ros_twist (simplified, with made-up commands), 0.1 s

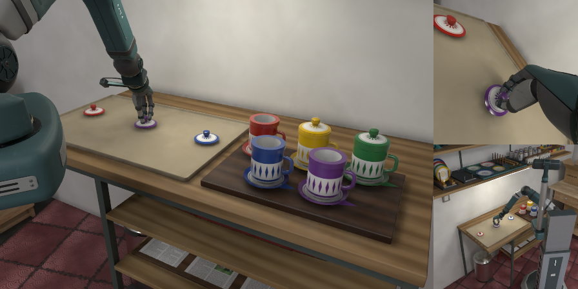R 406 527 35, 0 0 -100, 57 82 0, 16, tips 16 31 125, 21 63 126, 4 61 126. Base. Camera 162 -597 484, 37 82 -44, 91 -41 0

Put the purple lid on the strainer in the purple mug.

twist: {linear: {x: 0.000, y: 0.000, z: 0.000}, angular: {x: 0.00, y: 0.00, z: 0.00}}
gripper: {position: 0.000}
thumb: {thumb_x: 0.000, thumb_y: 0.000, thumb_z: 0.000}
index: {index_x: 0.000, index_y: 0.000, index_z: 0.000}
middle: {middle_x: 0.000, middle_y: 0.010, middle_z: -0.003}
cmd_vel: {linear: {x: 0.000, y: 0.000}, angular: {z: 0.00}}
